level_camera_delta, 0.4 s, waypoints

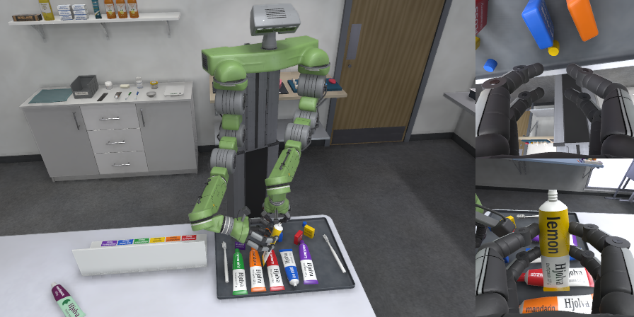R 107 852 809, 94 33 -1, 3 -11 -99, 31, tips 18 -24 145, 18 23 145, -18 26 146, -18 -26 146. L 141 933 998, 6 92 39, -99 0 14, 28, tips 19 22 146, 18 -22 146, -18 -22 146, -18 22 146. Base. Camera 1005, -1 55 84, 100 1 0

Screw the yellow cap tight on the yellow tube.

R500500500500500500485t500508497i500486496m500483495r500517495 L503540501501499501501t500500500i500500500m500500500r500500500 B500500500
